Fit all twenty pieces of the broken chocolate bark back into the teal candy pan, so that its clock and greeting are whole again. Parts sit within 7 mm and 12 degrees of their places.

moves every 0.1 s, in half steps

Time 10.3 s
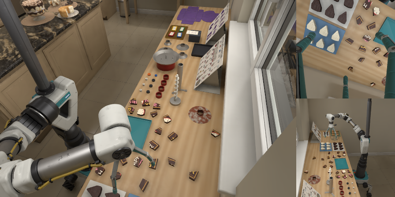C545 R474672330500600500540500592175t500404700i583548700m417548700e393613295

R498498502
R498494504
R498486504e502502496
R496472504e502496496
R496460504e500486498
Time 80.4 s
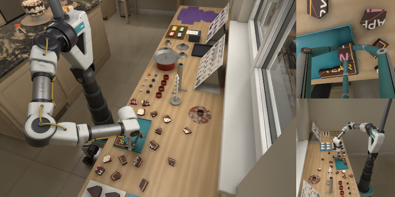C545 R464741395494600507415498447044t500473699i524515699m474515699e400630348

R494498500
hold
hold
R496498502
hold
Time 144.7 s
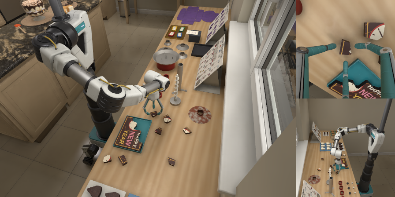C545 R498740455500600500497500400059t500464699i531518699m469518700e457631385

hold
R498500502t500502500i498499500m503498500
R500512502t500504500i496498500m505497500
R500524502t500504500
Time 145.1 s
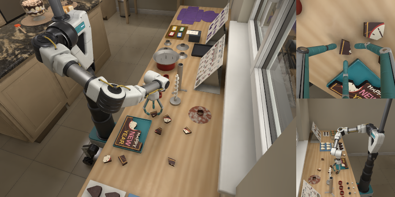C545 R498740455500600500497500400055t500466699i529517699m471517700e457631385

R498528502t500504500i496498500m505497500
R498522504t500504500i496498500m505497500
R498512504t500504500i496498500m505497500
Rt500504500i496498500m505497500
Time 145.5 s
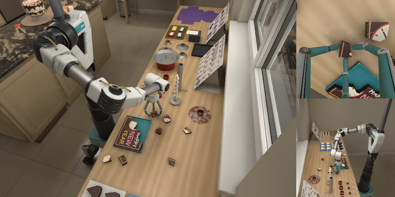C545 R498745455500600500497500400043t500471699i524514699m478513700e457634387

Rt500504500i496497500m505497500
Rt500504500i496497500m505497500
Rt500504500i496498500m505497499
R500494502t500504500i496498500m505497499
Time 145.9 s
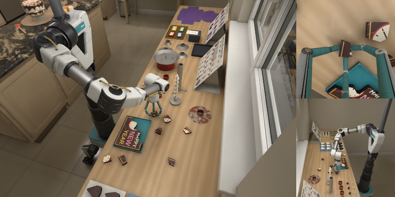C545 R498745455500600500497500400034t500475699i521512699m482510700e457634387

R500480502t500502500i496498499
R498464498500504500500t500504499i493495498m508496498
R493458486500522500500
R486466467500544500500i493496498
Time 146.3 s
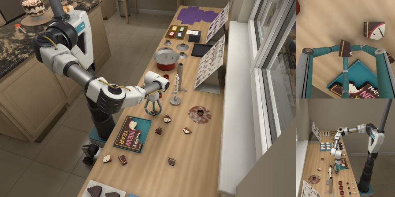C545 R498740455500600500493500400031t500476699i520511700m484510700e457631385

R477474443500574500500m506496498
R470480424500596500500t500505499i493497498e446488431
R465484414500610500500
R465488410500616500500
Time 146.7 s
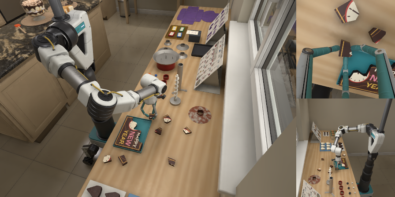C545 R493737443500600500445500416031t500476699i520511699m483509700e448629374

R465492410500618500500
R465496410500618500500
R465500410498616500500
R465502410498616502500e425496448
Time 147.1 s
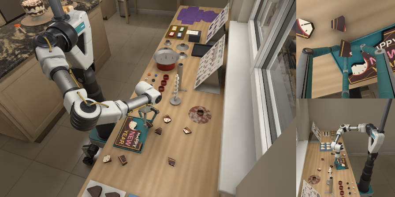C545 R488736426500600500404501472031t500476699i520511699m483509700e435630363

R465502410498616502500e423496452
R465502414500614500500e421494454
R470502426500600500500e432496464
R477502441500578500500
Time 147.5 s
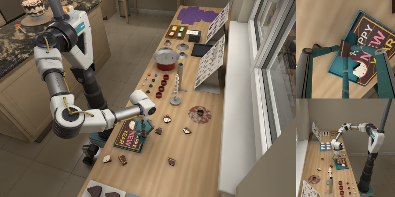C545 R482737411500600500407500538031t500476699i520511699m483509700e422629355

R486502465498548500500
hold
hold
hold
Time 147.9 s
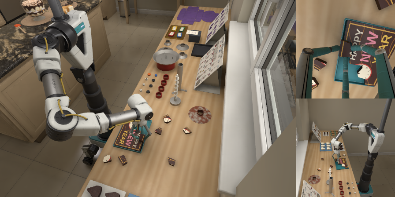C545 R480737406500600500418500557031t500476699i520511699m483509700e419629353

hold
hold
R498500506500500500500
R499504510500502502500
R499508510
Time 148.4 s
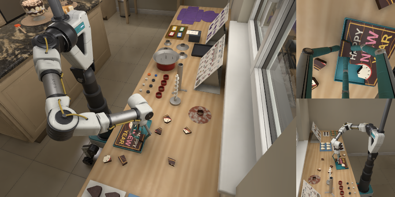C545 R480738407500600500417500557031t500476699i520511699m483509700e419629354

R498510506
R498512504
R496512502
R496508502
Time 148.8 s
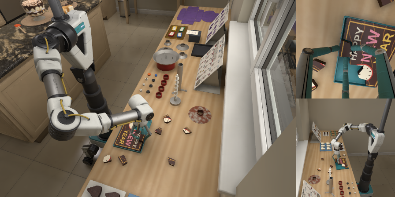C545 R480740407499600500418499557031t500476699i520511699m483509700e420630355

R496504502t500505498i494495498
R494500502
R492498502
R492498502
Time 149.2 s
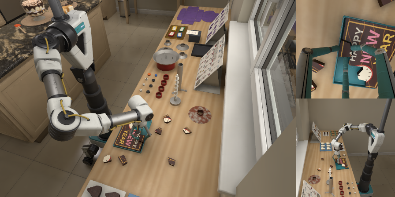C545 R479741407499600500418499557031t500476699i520511699m484509700e420631354

R494498502
R498498504496500506500t500504499i494497498m504497498
R502500506493500512500t500503500i495497499m503498499
R504500508491500519500
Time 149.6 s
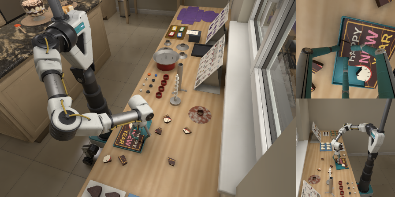C545 R479741407496600498418498557031t500476699i520511699m483509699e421631355

R506502508489500519500i495497498
R504500506493500514500
hold
R498498502498500502500
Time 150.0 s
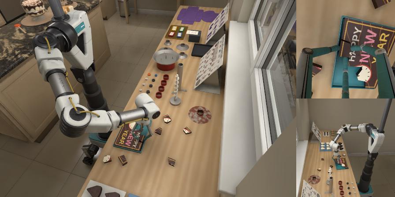C545 R479742408487599494418493557032t500475699i520511699m483509700e428632359

hold
hold
R500498502t500503499i497498499m503498499
R500500502t500501500i499499500m501499500
Rt500499500i501500500m499500500
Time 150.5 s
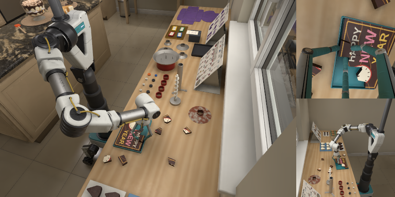C545 R479742408487599493418493557032t500475699i520511699m483509700e428632359

Rt500498500i501501500m499501500
R498494502t500498500i502501500m498501500
R498490502t500498500i502501500m498502500
R498482500502500494500t500495500i505503500m492505500
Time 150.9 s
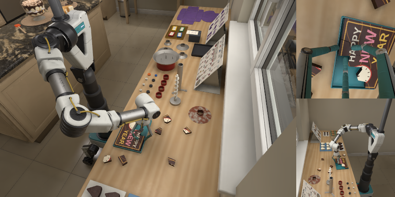C545 R479742408487599493418493557036t500473699i522512699m481510700e428632359

R492478498505498490500t500489500i509506500m488507500
R471478484509482487500t500490500i510506500m488507500
R444482467509462489500t500494500
R408486441510434491500
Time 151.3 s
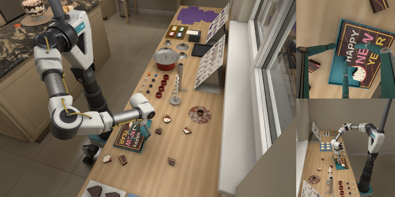C545 R476738405494600497413496549061t500462699i532518699m468518700e419629354

R383490425508414492500
R367492414508402494500
R361496412506396496500
R363500412504396498500
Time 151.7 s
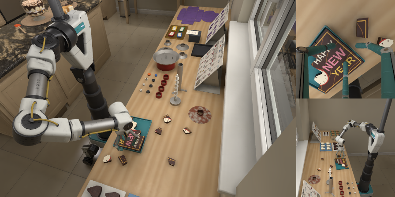C545 R458737393499600499400499505063t500462699i533519699m467519700e393621345

R367506416502398498500
R386508428500412500500
R409510445500430500500
R446508467500456500500
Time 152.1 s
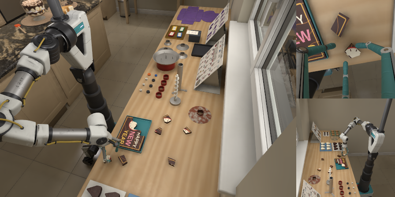C545 R434739378500600500416500445063t500462699i533519699m467519700e370614344

hold
hold
R498498502
hold
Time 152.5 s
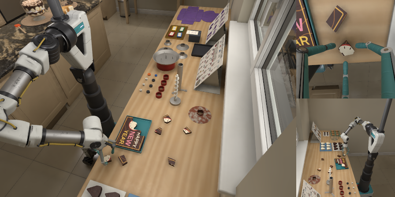C545 R431740376500600500422500438063t500462699i533519699m467519700e367613344

R498500502t500503500i498499500m503499500
R498510502t500505500i496498500m505497500
R500522502t500505500
R500526502t500505500i496498500m505497500
